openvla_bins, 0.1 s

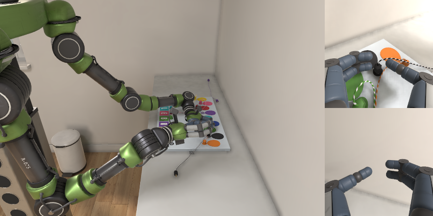R 165 54 806, 97 -22 -2, 2 14 -99, 25, tips 0 -21 130, 12 21 131, -12 21 130. L 249 124 1216, 71 62 -33, -67 43 -61, 24, tips 0 22 129, 12 -20 131, -12 -20 131. Base. Camera 1629, -3 -87 -50

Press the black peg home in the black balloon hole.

128 128 128 128 128 128 51 128 128 128 128 128 128 128 128 128 126 130 126 131 127 130 52 128 128 128 128 128 128 128 128 128 128 128 128
